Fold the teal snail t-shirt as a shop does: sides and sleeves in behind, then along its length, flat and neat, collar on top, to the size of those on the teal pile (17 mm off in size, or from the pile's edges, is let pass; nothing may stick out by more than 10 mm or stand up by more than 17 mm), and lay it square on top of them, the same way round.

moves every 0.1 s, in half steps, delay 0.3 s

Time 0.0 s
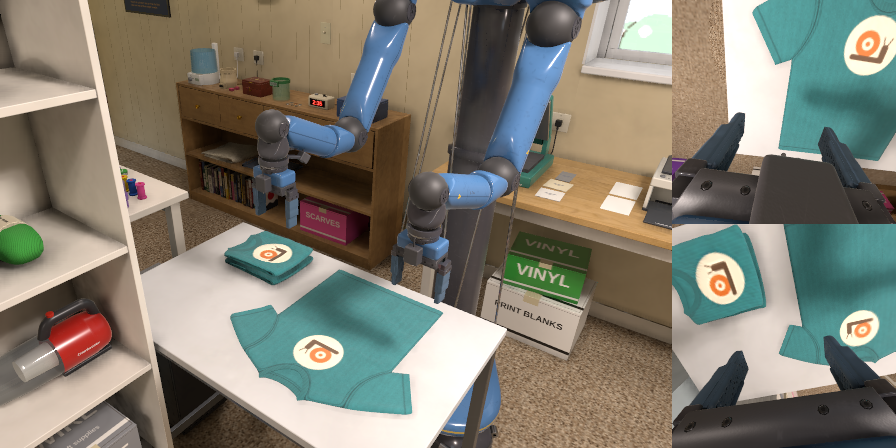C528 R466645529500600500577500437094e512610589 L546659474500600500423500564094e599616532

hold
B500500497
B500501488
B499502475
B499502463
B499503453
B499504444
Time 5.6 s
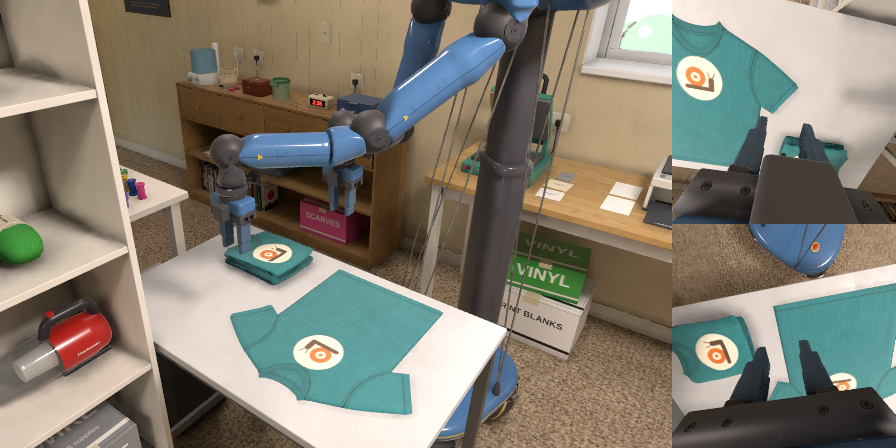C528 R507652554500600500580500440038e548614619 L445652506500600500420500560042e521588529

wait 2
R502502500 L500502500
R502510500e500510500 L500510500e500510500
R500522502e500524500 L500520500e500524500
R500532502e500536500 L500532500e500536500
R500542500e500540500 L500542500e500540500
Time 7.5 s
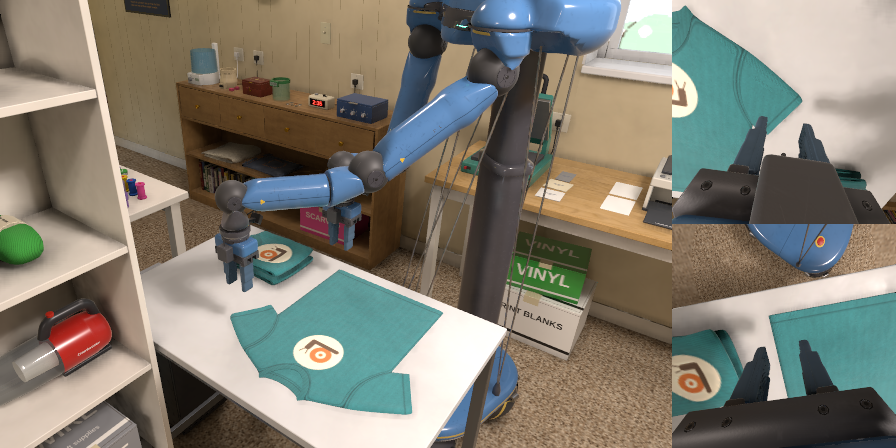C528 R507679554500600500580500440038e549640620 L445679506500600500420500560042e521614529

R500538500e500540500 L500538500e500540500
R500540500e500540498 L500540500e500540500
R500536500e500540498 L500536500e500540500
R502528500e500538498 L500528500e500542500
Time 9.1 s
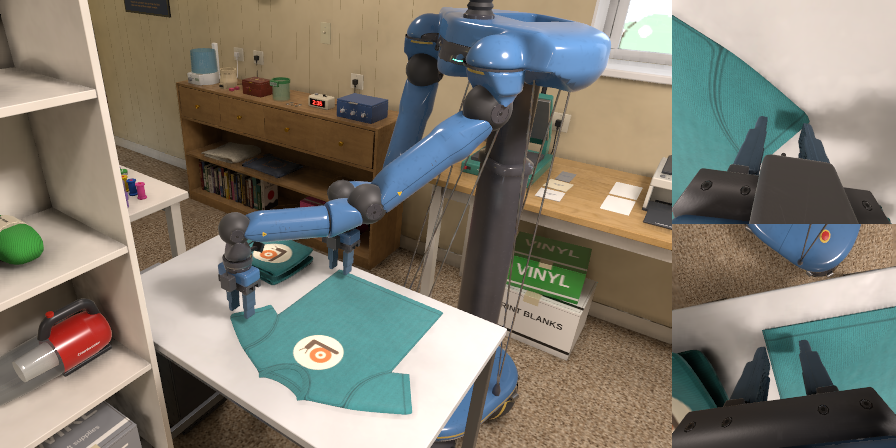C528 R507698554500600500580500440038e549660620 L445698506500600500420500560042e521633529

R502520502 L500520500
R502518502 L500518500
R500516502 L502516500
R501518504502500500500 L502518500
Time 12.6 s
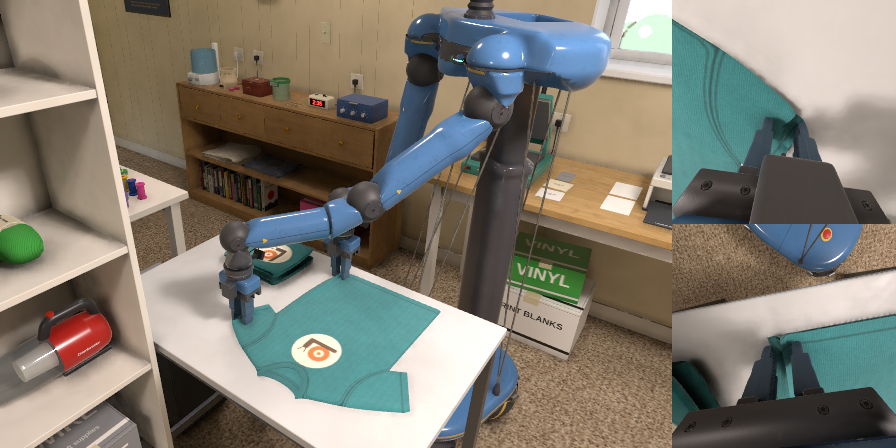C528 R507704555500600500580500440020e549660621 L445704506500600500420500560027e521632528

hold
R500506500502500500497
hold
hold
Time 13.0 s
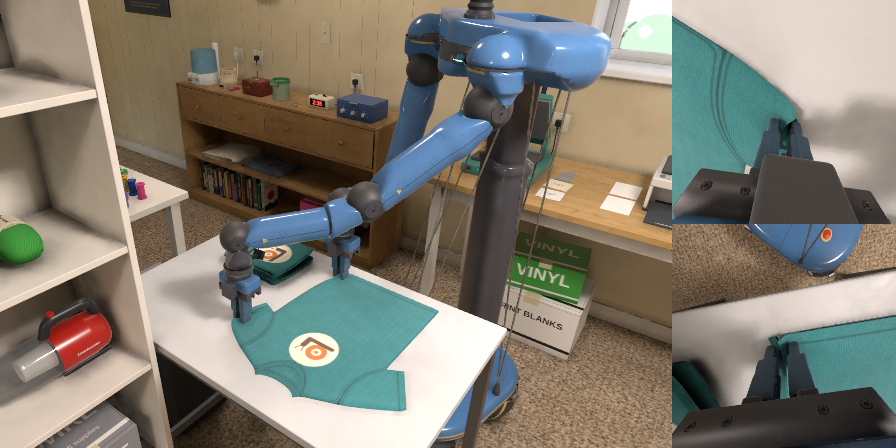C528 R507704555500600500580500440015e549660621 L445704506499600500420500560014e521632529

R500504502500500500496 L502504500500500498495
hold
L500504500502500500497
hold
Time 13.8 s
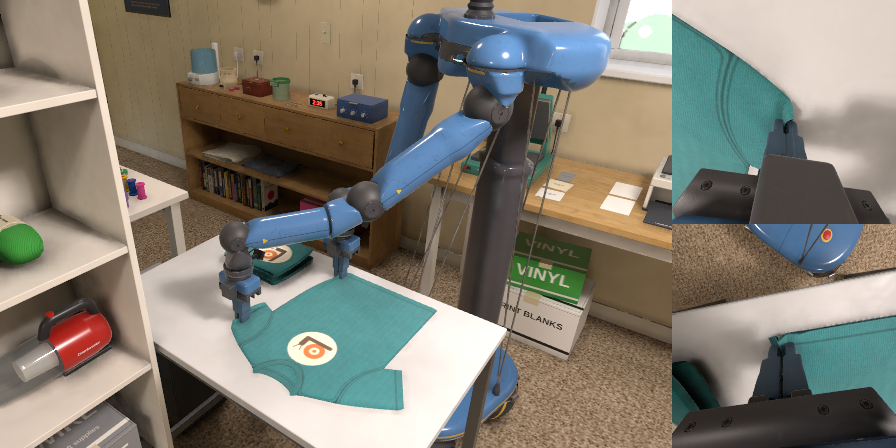C528 R507704555500600500580500440007e549660621 L445704506500600500420499560004e520632528

hold
hold
hold
hold
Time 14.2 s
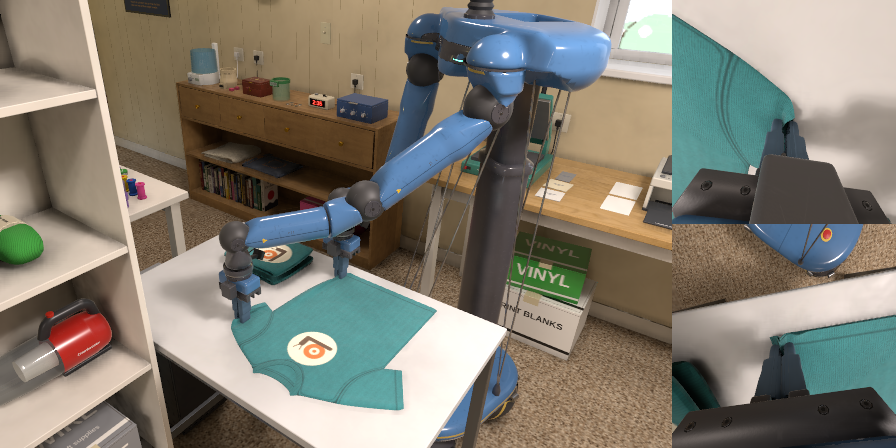C528 R507704555500600500580500440004e549660621 L445704506500600500420500560004e520632528

hold
R498504502
R498498502e500494500 L502498500e502496502
R500488500e500484500 L502488500e502486502
R500476500e502472500 L500476500e500472500
R500462500e500462500 L500462502e500462500
R502452500e500458498 L500452502e500460502
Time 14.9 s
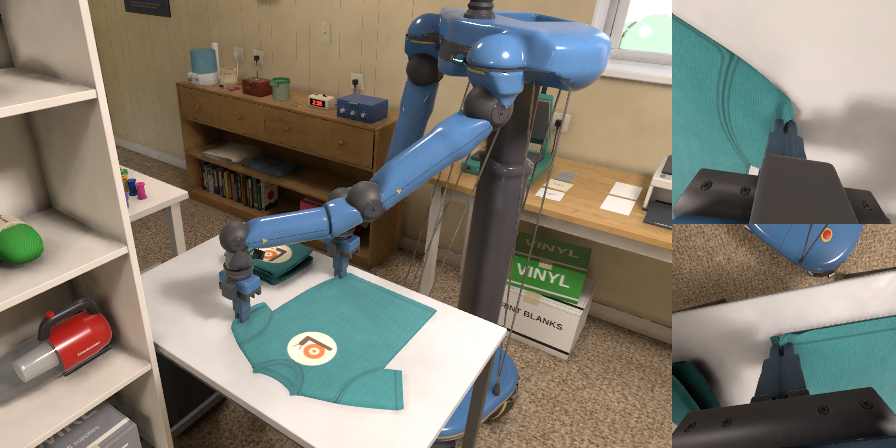C528 R507703555500600500580500440004e549660621 L445703506500600500420500560004e521632528

R502448500e500458498 L502448502e502462502
R500452500e500458498 L502452500e502462502
R500458500e500458500 L500458500e500458500
R500458502e500458500 L500456500e500458500
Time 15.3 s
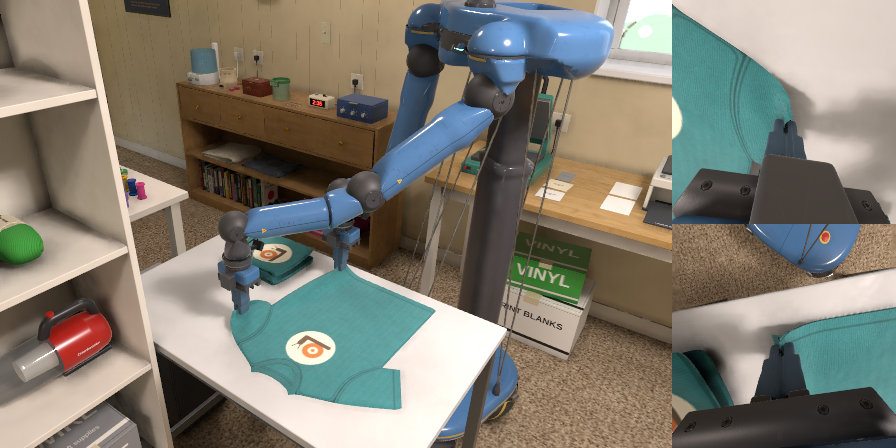C528 R507696555500600500580500440004e549652621 L445695506500600500420500560004e521624528

R500456502e500458500 L500456500e500458500
R500460500e500458500 L500460500e498458500
R502462500e500460500 L500460500e498458500
R502460500e500460500 L500458500e500460500
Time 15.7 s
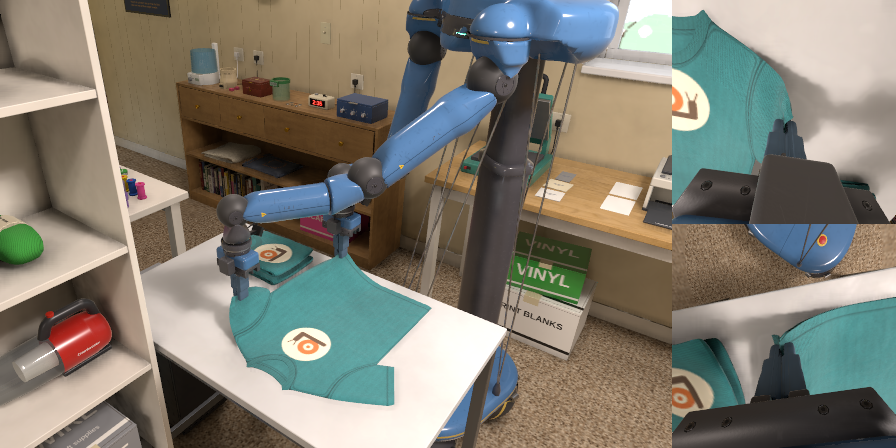C528 R507685555500600500580500440004e549643621 L445685506500600500420500560004e521615529

R500460500e500460500 L500460500e500460500
R500460500e500460500 L500462500e500460500
R500460502e500460500 L500460500e500460500
R500458502e500460500 L500458500e500460500
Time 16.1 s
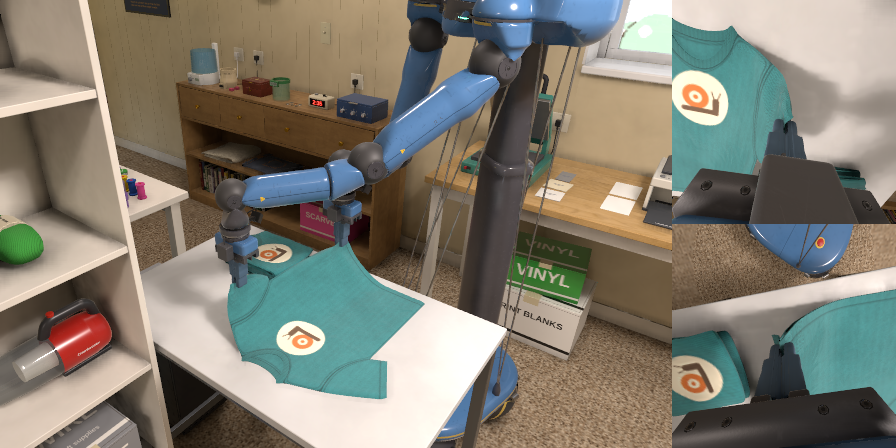C528 R507676555500600500580500440004e549634621 L445676506500600500420500560004e521606528

R500460500e500460500 L500460502e500460500
R500462500e500460500 L500462502e500460500
R500460500e500460500 L500460500e500460500
R502460500e500460500 L500460500e500460500
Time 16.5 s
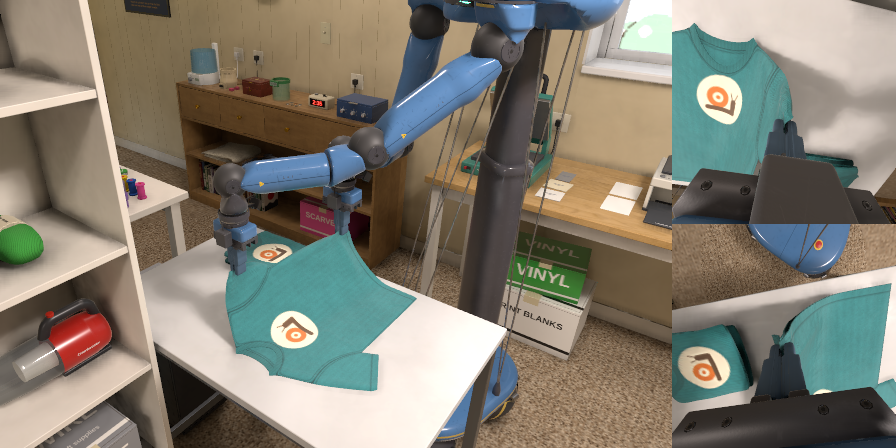C528 R507667555500600500580500440004e549625621 L445667506500600500420500560004e521597528

R502464500e502460500 L502464500e500460500
R500472502e502460502 L502472500e498456500
R500484502e502474502 L500482500e498470500
R500494500
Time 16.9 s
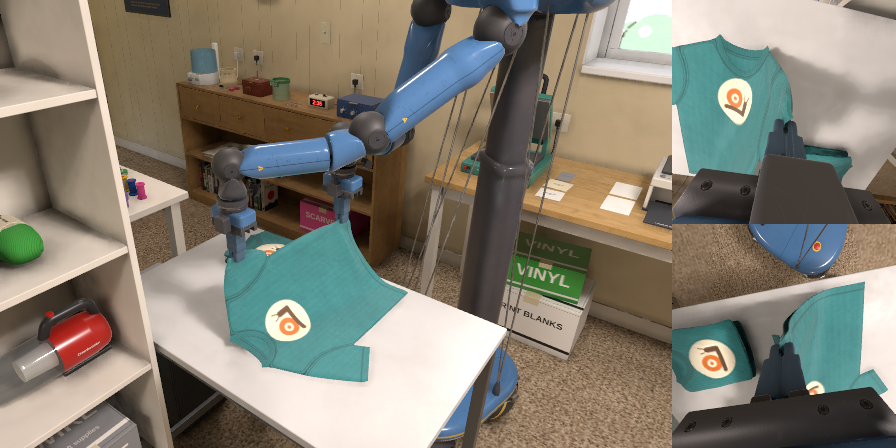C528 R507658555500600500580500440004e549616621 L445658506500600500420500560004e521588528

hold
hold
hold
hold
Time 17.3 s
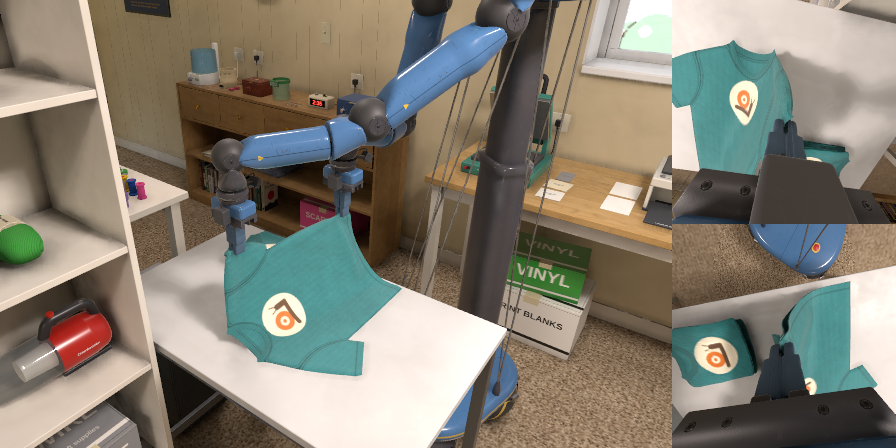C528 R507655555500600500580500440004e549610621 L445654506500600500420500560004e520582528

hold
hold
hold
hold
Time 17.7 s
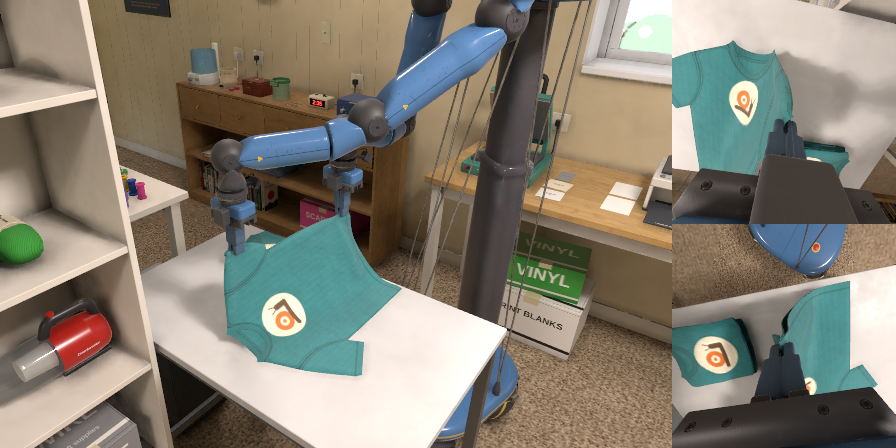C528 R507655555500600500580500440004e549611621 L445654506500600500420500560004e520582528

R500498500500500502500 L502496498
R498496500502498502500 L501494496500498502500
R494496501503496504500 L503490493500496502500
R490494502503494506500 L504484489503494504500
R488492502503492506500 L503480483503492506500
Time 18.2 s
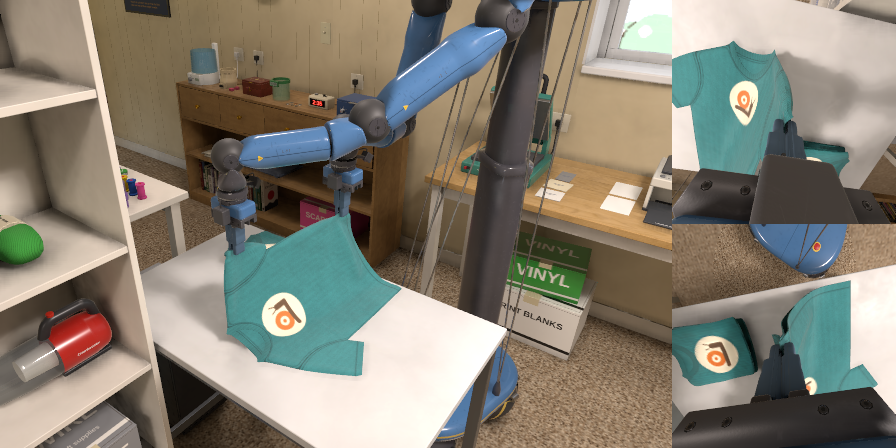C528 R507654555499600500580501440004e550611621 L445654506500600500420500560004e521582528

R486492503505490505500 L505478481503490506500
R480490502505490507500 L506474478505488507500
R478488500506488509500 L508470476506488509500
R476486500506486511500 L509466472506486511500
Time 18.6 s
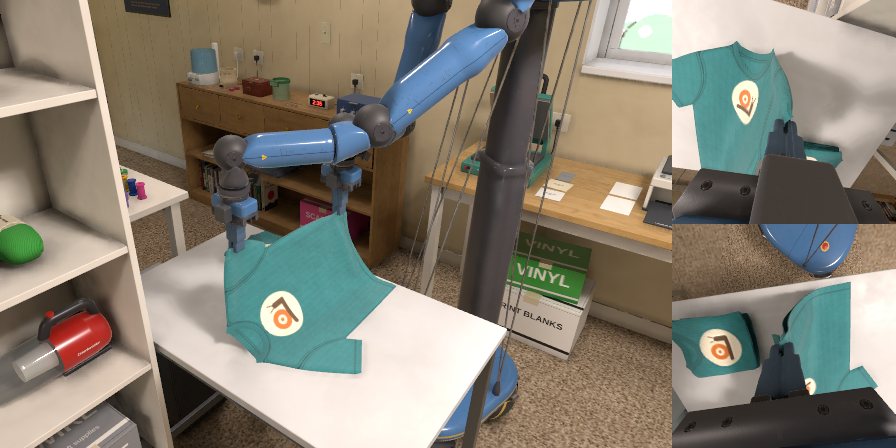C528 R504653555496600503583505445004e549610620 L446651503497600502417496556004e523585527

R474486501506486511500 L511464471506484511500
R469484500505484513500 L512462467506484511500
R467482498505482515500 L514460467507484513500
R465480496507480515500 L514458467505482515500
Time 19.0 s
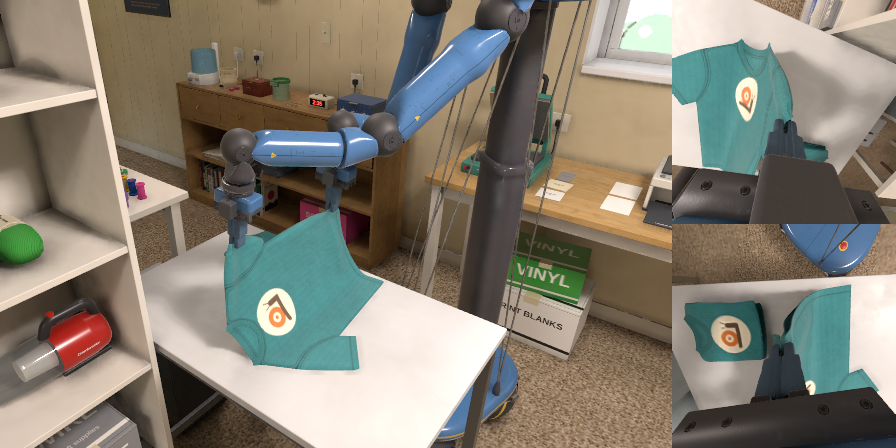C528 R499651556489599507587513453004e548609618 L447644497489599506412487546004e527589524

R464478494507480515500 L518458464505480515500
R462478493505480517500 L518456464505478515500
R460476491505478517500 L522456463505478515500
R459474487503478518500 L524454463505478517500
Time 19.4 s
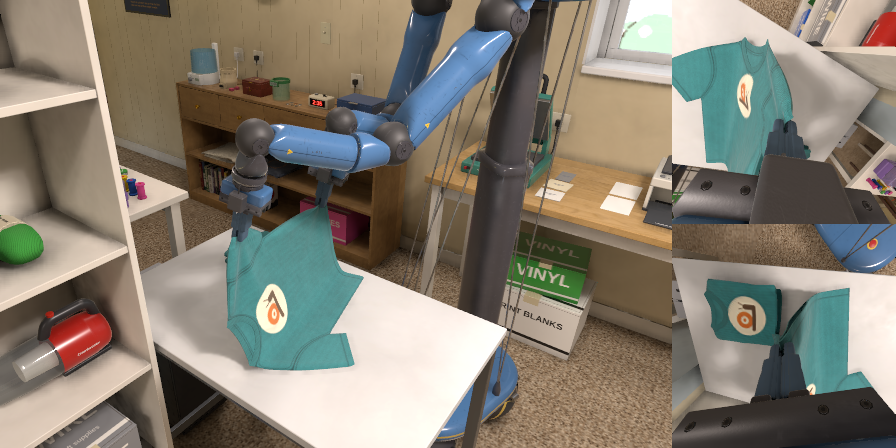C528 R491647555477597509591524467004e547608616 L450635490477597508409476534004e533593521

R459472485504478520500 L526454463504478520500
R458472481504476520500 L528454462502478520500
R457470479502476520500 L530456464502476520500
R459468475500476520500 L531456462502476520500
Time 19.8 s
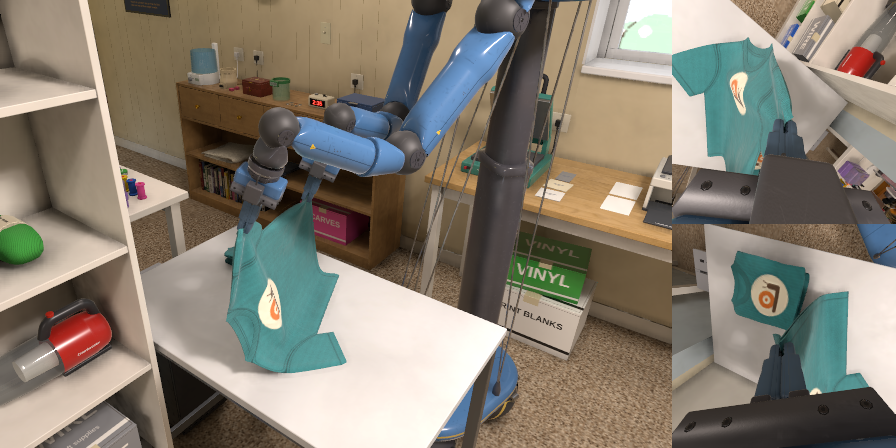C528 R482641553463593507591537483004e546606614 L455625481464593506409463517004e539597518

R460466471500474520500 L531456462502476520500
R460466469500474520500 L536460463499474518500
R461464467498476521500 L538460464497474519500
R462464462496476521500 L540462464498476521500
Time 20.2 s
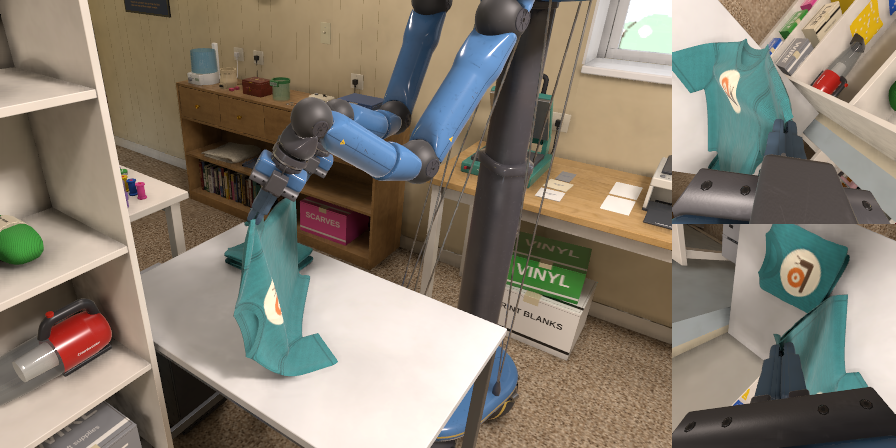C528 R473635548449586500586551500004e544605613 L462615473449586500414449500004e547601516

R466464460496474521500 L540462464496476521500
R467462455495474519500 L542464466495474519500
R469462453495474519500 L542464466493474518500
R472466450493474518500 L543466468493476518500
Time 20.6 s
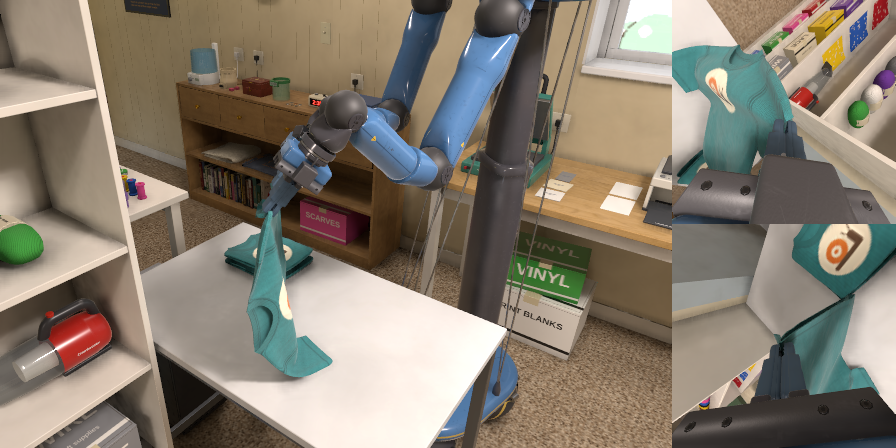C528 R464627540438577488576564515004e543603611 L470606464438577488424437485003e554605516

R474468448491476518500 L543466470493476518500
R476468446491476518500 L543468470493476518500
R478468445493476516500 L543470471491476516500
R481470444492478514500 L542470474490478514500
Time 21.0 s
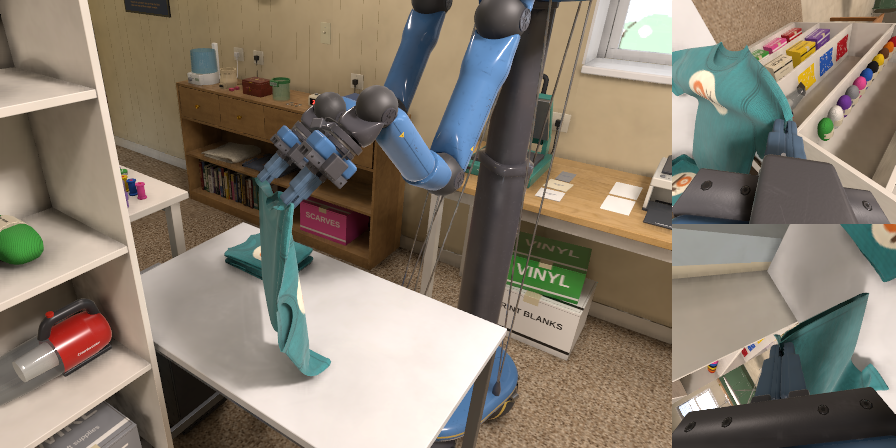C528 R457619529431567472562574526004e541601609 L480599457431567472438426475003e561609518

R483472444490478514500 L540472476492478514500
R485474444490478514500 L540474476492478514500
R488476445490480512500 L538476477490480512500
R490478447490480510500 L535478479490482510500
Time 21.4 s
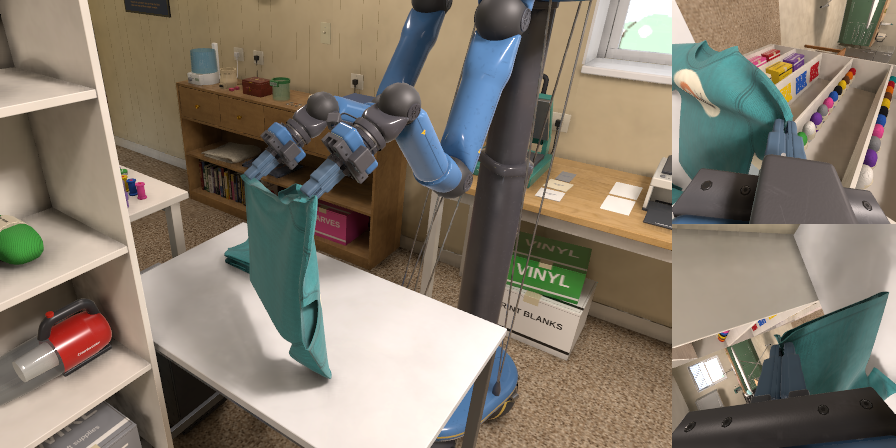C528 R452613516430557456548582531004e538598606 L489592451430557456452418470003e567612521

R492480449492482510500 L533480482492482510500
R493482450492484510500 L532482484492482510500
R495486452493484507500 L528486487493484507500
R496490458495484505500 L524490487493486505500
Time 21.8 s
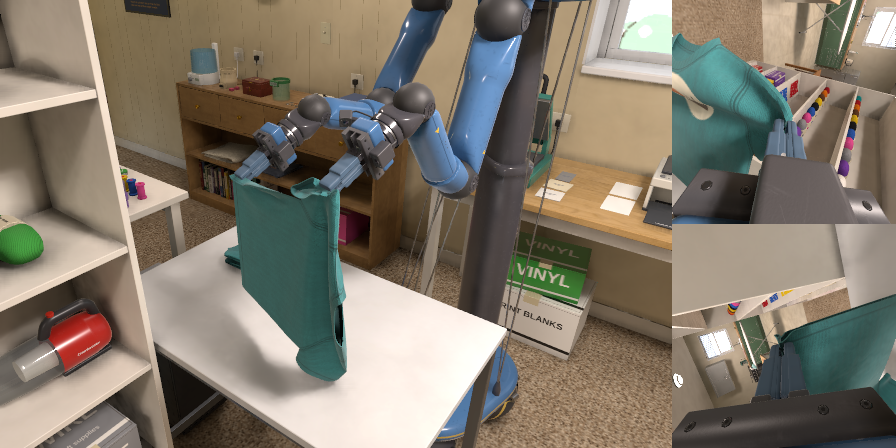C528 R449608504433547442535588531004e534593603 L497587446434547442464412469003e572614524

R497490462495486505500 L522492488493486505500
R498494466495488505500 L521494490495488505500
R498498470496490503500 L517496493496490503500
R498498476496492501500 L513498493498492502500
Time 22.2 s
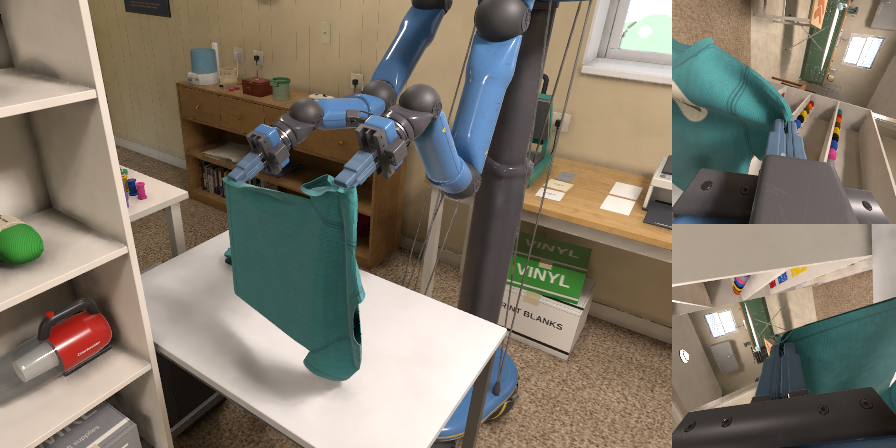C528 R448605494439541432527591531004e531587599 L503584442439540432473408470003e574616527

R498498480498494500500 L511500496498494502500
R499500486500496500500 L507500497500496500500
R500498492 L504498499500496500500
L502498500
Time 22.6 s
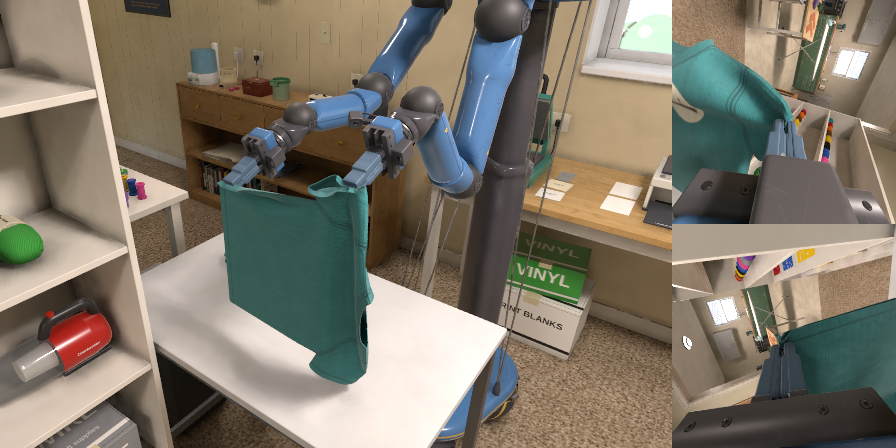C528 R447604487443538427523593530004e528581595 L507584440443537427477407471003e576617529

hold
hold
hold
hold
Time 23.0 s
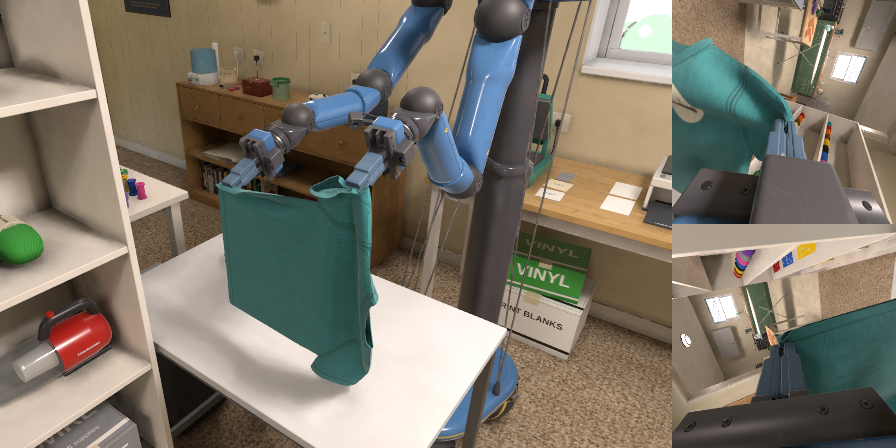C528 R447604485444538426523593530004e527579594 L507584440445537426478407470003e576617529

hold
R500498502 L500498500
hold
hold
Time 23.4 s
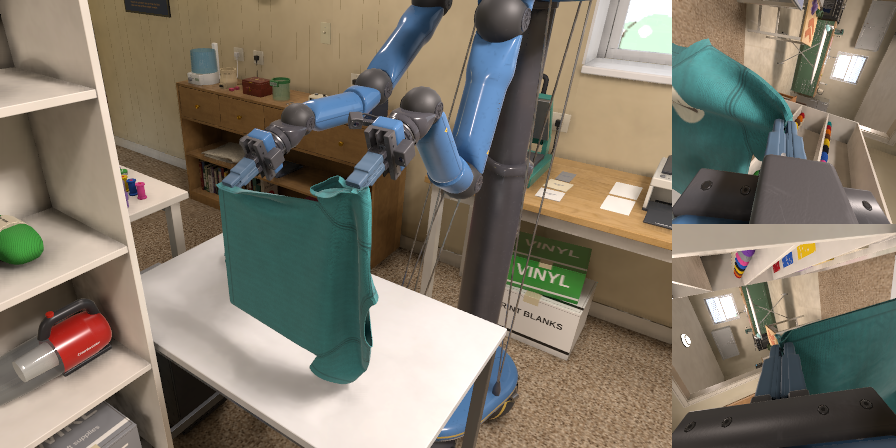C528 R447604486444538426523593530004e527579594 L507584440444537426477407470003e576617529

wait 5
R500500502
hold
R497500505 L496498503500502500500 B500500501
R496498509 L493498505 B501500503
R494498511 L491500508500502500500 B501500505
R492500514500502502500 L489500508500502500500 B501500506
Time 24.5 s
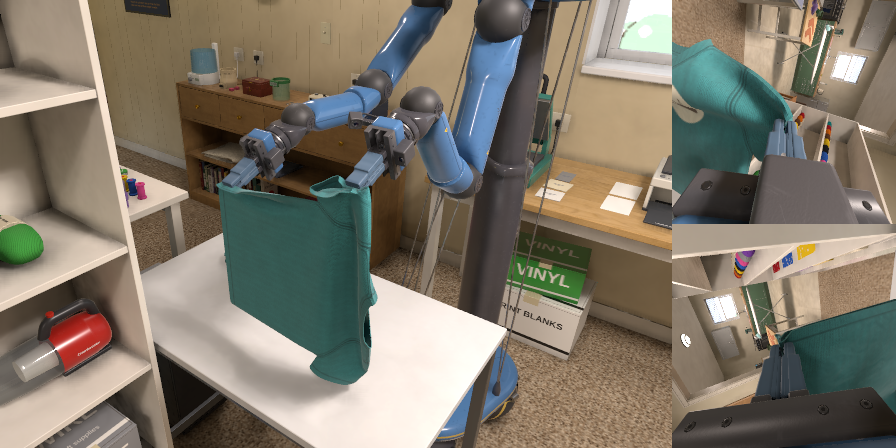C528 R447605486444538427523593530004e527579594 L507584440444537426477407470003e576617529

R491500516500504502500 L487500508500502500500 B501500507
R491498518500504500500 L484498511500504500500 B501500508
R488498521500504500500 L482498514500504502500 B501500509
R486500523500504500500 L481498516500504502500 B502500510
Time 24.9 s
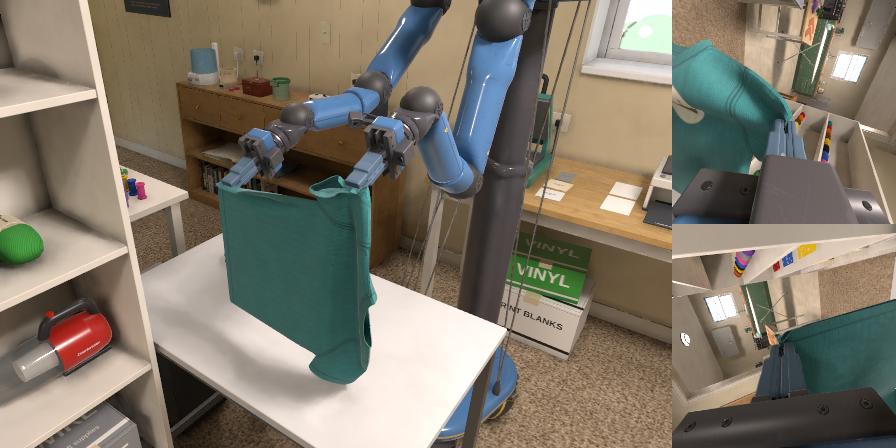C528 R447604486444538426522593530004e527581594 L507584440444537426477407470003e576617529

R485500527500504500500 L477500517500506500500 B502500512
R483500528500506500500 L473500517500506500500 B502500513
R481500530500506500500 L473500519500506500500 B502499514
R480498532500506500500 L472498522500506500500 B503499515
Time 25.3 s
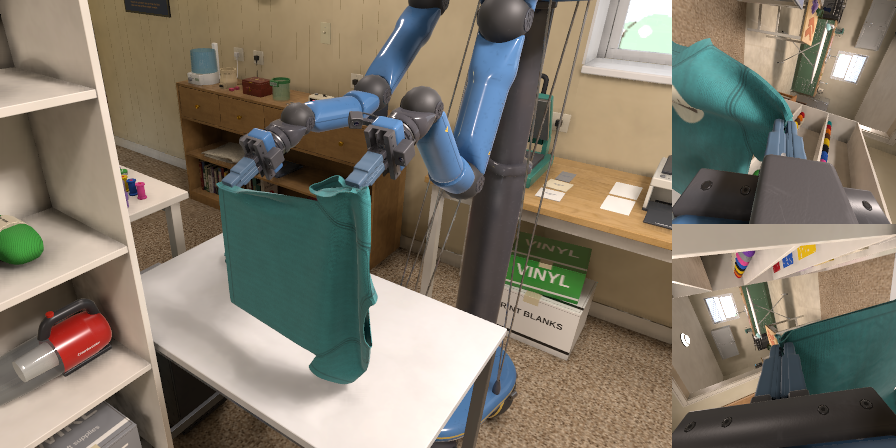C528 R447604486444538426522593530004e526583595 L507584440444537426478407470003e576617529

R478498537498506500500 L470498522500506500500 B503500516
R479500539498508500500 L468498522500506500500 B503500517
R477500539500508502500 L466498523500508502500 B502500518
R475498539500508502500 L464498525500508502500 B503500518
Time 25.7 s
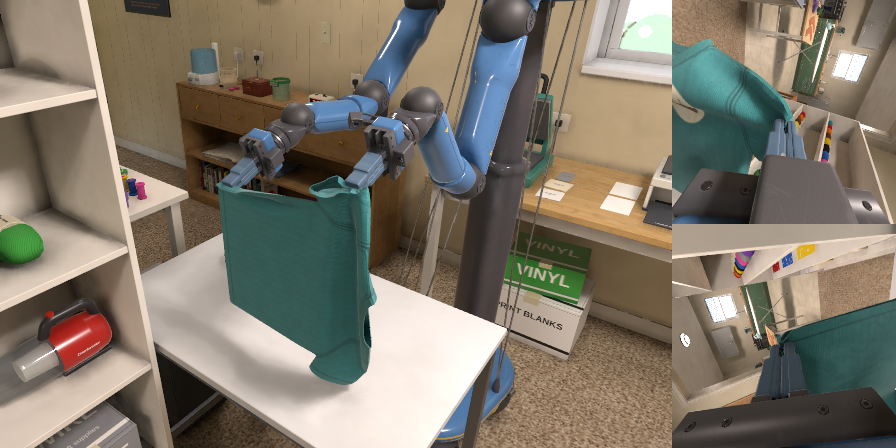C528 R447604486444538426523593530004e525587595 L507584440444538426477407470003e577616528

R475498541500508500500 L462498527498508500500 B503500519
R476500543500508500500 L461498530498508500500 B503500520
R472500548500508500500 L459500530500508500500 B503499521
R470498548500508500500 L459500530500508500500 B504499522
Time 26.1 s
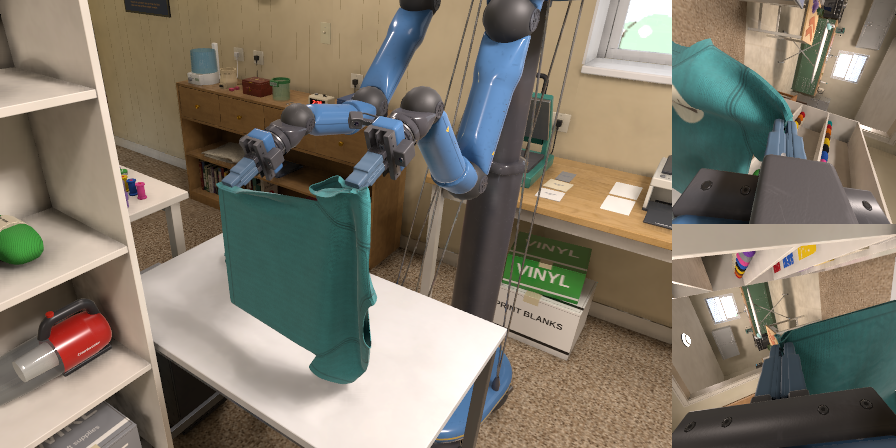C528 R447604486443537426522593530004e525591595 L507584440444538426478407470003e578616527

R470500548500508500500 L457498530500510500500 B504500522
R469500551500510500500 L455498531500510500500 B504500522
R470500548500510500500 L455500531500510500500 B504500523
R471500550500510502500 L457500530500510502500 B504500524
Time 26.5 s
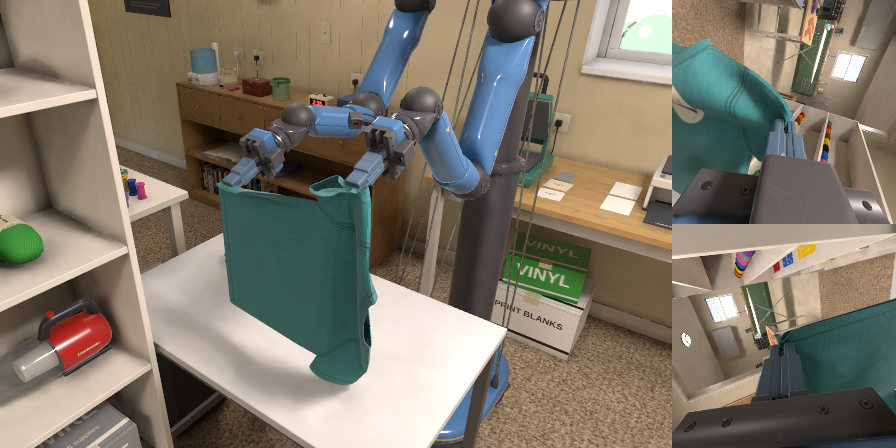C528 R447604486444537426522593530004e523595595 L507584440444537426477407471003e580616527

R469498553500510502500 L455500533500510502500 B503500524
R469498553500510500500 L453498533500510500500 B503499524
R469498553500510500500 L454498535500510500500 B504499524
R468500555500510500500 L454498535500510500500 B504500524
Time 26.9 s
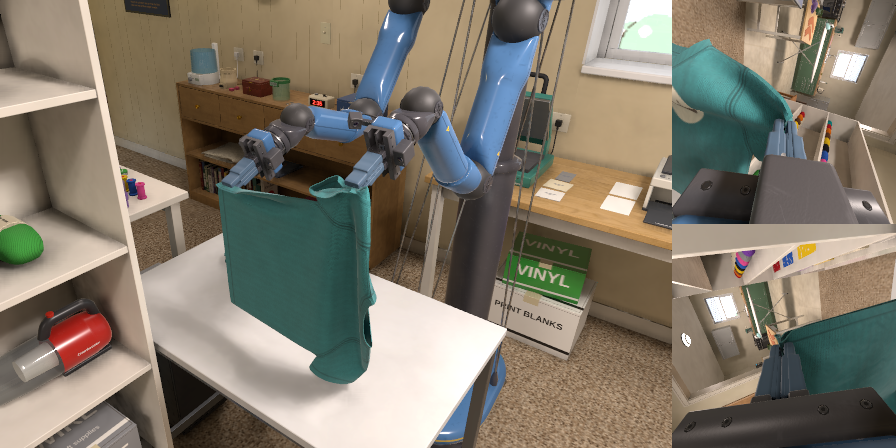C528 R447604486444537426522593530004e522599595 L507584440444537426477407471003e581616526

R467498553500510500500 L451498534500510500500 B504500524
R469500551500510500500 L453500531500510500500 B504500524
R469500551500510502500 L455500531500508500500 B504500525
R469500553500510502500 L455500533500508502500 B504500524
